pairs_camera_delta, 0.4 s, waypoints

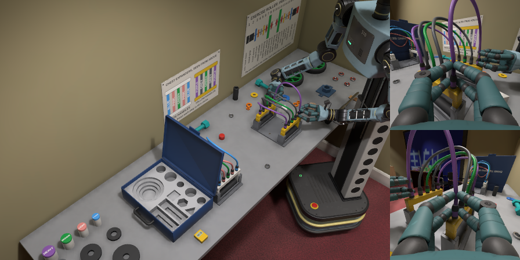R 431 -175 2102, -23 64 -74, -97 -21 12, 1, tips 18 -7 132, 19 11 131, -19 12 131, -19 -12 130. L 552 -97 2016, -99 -12 6, 12 -68 72, 0, tips 19 5 131, 19 -11 132, -19 -15 131, -19 9 131. Base. Camera 1447, 0 -73 -68

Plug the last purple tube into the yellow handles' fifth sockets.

R: position x=+0 y=+5 z=+5 rotation rx=+0.5 ry=+0.4 rz=-0.4 grip=-1 thumb thumb_x=+0 thumb_y=+29 thumb_z=-19 index index_x=+0 index_y=-40 index_z=-28 middle middle_x=+0 middle_y=-37 middle_z=-26 ring ring_x=+0 ring_y=+36 ring_z=-25 | L: position x=+0 y=+5 z=+5 rotation rx=+0.0 ry=+0.7 rz=-0.7 thumb thumb_x=+0 thumb_y=-26 thumb_z=-17 index index_x=+0 index_y=+41 index_z=-30 middle middle_x=+0 middle_y=+39 middle_z=-26 ring ring_x=+0 ring_y=-37 ring_z=-28 | base forward=+0 left=+0 turn_left=+0.0
